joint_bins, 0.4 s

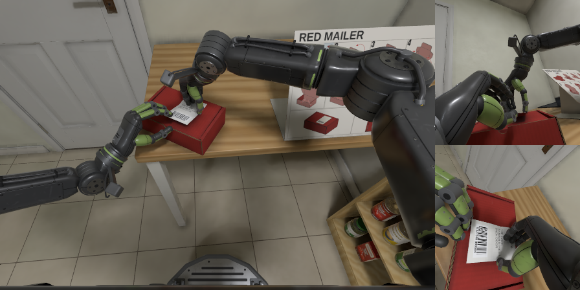R joints 89 10 -94 77 70 -59 39, 551 69 890, -6 -5 -100, 82 57 -8, 39, tips 15 20 124, 21 73 126, 4 75 125, -12 75 121, -27 76 109. L joints 55 63 -98 110 76 49 4, 462 131 918, 55 -78 -30, -44 4 -90, 26, tips 15 -26 124, 21 -67 125, 4 -67 125, -13 -68 121, -28 -70 110. Torso joints 366. Base. Head 0 54. Camera 91 1 1326, 59 0 -81, 0 -100 0

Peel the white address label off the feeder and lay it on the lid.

128 128 128 128 128 128 128 126 128 128 128 128 129 128 129 128 128 128 128 128 128 128 128 128 127 128 127 128 128 128 69 128 128 128 128 128 128 128 128 128 128 128 128 128 128 128 128 128 128 128 128 128
